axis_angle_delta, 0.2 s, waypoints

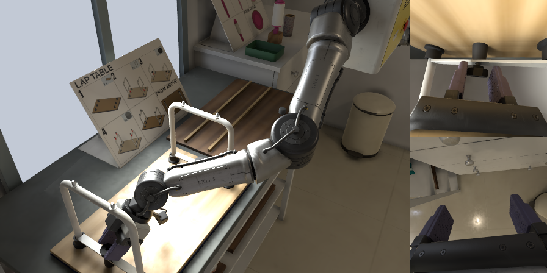R 201 -378 25, 42 6 -91, 14 -99 0, 94. L 234 907 72, 27 59 -76, -91 42 1, 36. Base. Camera -226 1188 760, 47 -65 -60, -81 -58 1

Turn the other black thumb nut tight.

right position: 0.0 0.1 0.0
left position: 0.7 0.2 0.0; rotation: -0.96 0.21 0.18 0.4; gripper: 3.6
base: 0.0 0.0 0.0
